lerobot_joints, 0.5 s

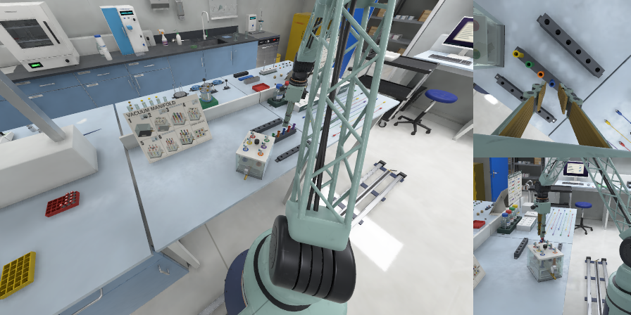R joints 45 40 100 0 42 101, 588 -555 134, -1 1 -100, 56 -83 -1, 35. Torso joints 159. Base. Head -33 48. Camera 47 167 727, 57 -36 -74, -54 -84 0
{"j1.pos": 45.0, "j2.pos": 39.6, "j3.pos": 99.5, "j4.pos": 0.4, "j5.pos": 41.6, "j6.pos": 100.9, "grip.pos": 20, "t1.pos": 158.6, "forward.pos": 0.0, "left.pos": 0.0, "turn_left.pos": 0.0, "pan.pos": -32.5, "tilt.pos": 47.8}

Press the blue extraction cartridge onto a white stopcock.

{"j1.pos": 44.8, "j2.pos": 40.5, "j3.pos": 101.1, "j4.pos": 0.1, "j5.pos": 38.1, "j6.pos": 101.3, "grip.pos": 20, "t1.pos": 158.7, "forward.pos": 0.0, "left.pos": 0.0, "turn_left.pos": 0.0, "pan.pos": -32.5, "tilt.pos": 47.8}
